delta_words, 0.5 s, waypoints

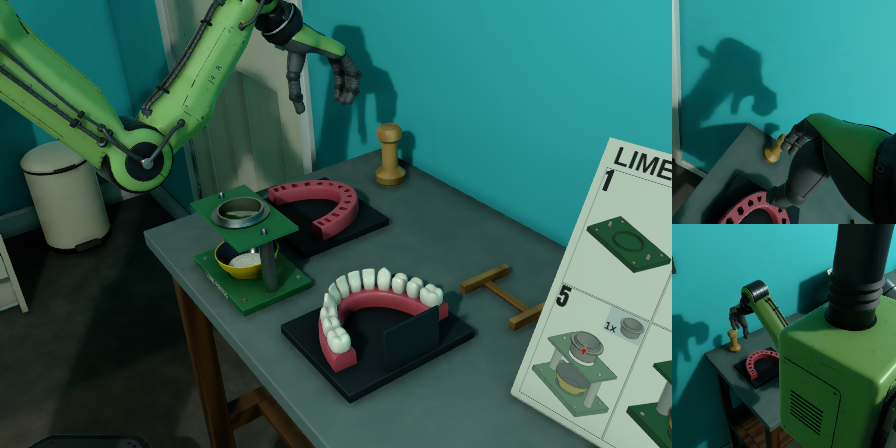R -54 412 1091, 0 100 0, 86 0 52, 59, tips 15 10 124, 21 84 125, 4 84 125, -13 84 121. Base. Camera 589, -4 51 86, 100 7 0

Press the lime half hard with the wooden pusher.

done
